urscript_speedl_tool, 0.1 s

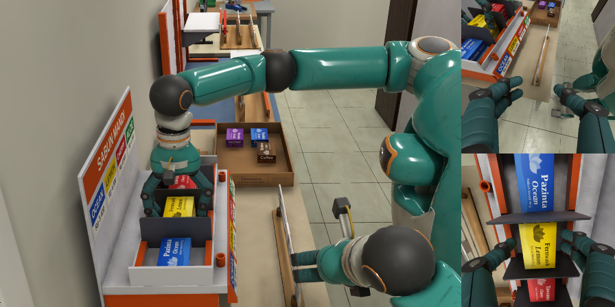R -105 514 739, -1 100 0, -100 -1 -1, 70, tips 0 -44 145, 12 43 147, -12 43 147. L 139 480 547, -13 66 74, 98 -1 18, 49, tips 0 34 146, 12 -33 147, -12 -33 147. Base. Camera 683, 0 47 88, 100 1 0

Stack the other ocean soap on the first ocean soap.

speedl(in_tool([-0.047, -0.015, -0.099, 0.00, 0.00, 0.00]), a=5) # right
rq_move(110) # right
set_thumb([0.000, 0.000, 0.000]) # right
set_index([0.000, 0.000, 0.000]) # right
set_middle([0.000, 0.000, 0.000]) # right
speedl(in_tool([0.000, 0.000, 0.000, 0.00, 0.00, 0.00]), a=5) # left
rq_move(154) # left
set_thumb([0.000, 0.000, 0.000]) # left
set_index([0.000, 0.000, 0.000]) # left
set_middle([0.000, 0.000, 0.000]) # left
set_base([0.000, 0.000, 0.00])
